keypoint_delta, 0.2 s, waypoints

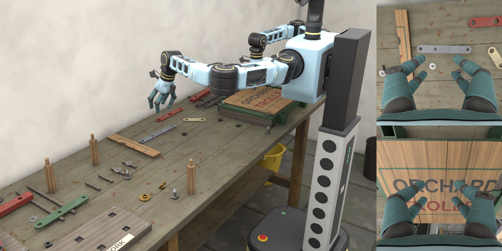R 324 647 1856, 0 100 0, 59 0 81, 53, tips 19 -34 131, 19 35 131, -19 34 131, -19 -33 131. L -125 622 1524, -25 95 17, 64 3 77, 51, tips 19 34 131, 19 -34 131, -19 -33 131, -19 34 131. Base. Camera 1593, -1 42 91, 100 1 0

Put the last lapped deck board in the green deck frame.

R499500499503499503498499496i500499499m500500500r500500500 L499500499503501503498501496t500500500i500500500m500500500r500500500 B518551500
